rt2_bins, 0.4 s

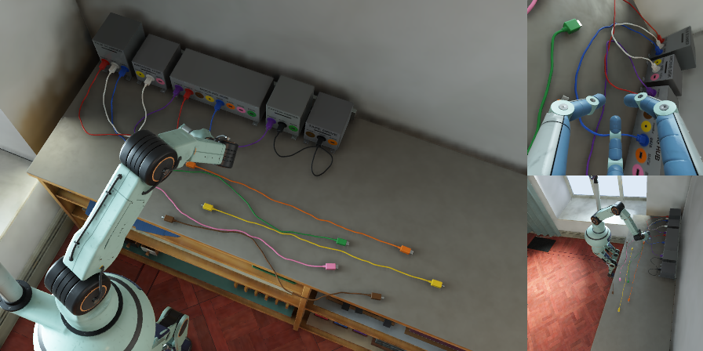R 553 -8 917, 34 69 -64, 91 -6 41, 32, tips 0 -24 146, 20 11 146, -21 13 146. Base. Camera -202 -557 2512, 41 15 -90, 36 -93 0

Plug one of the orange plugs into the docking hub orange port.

0 99 80 120 124 133 185 198 128 128 128 128 128 128 128 128 128 128 128 128
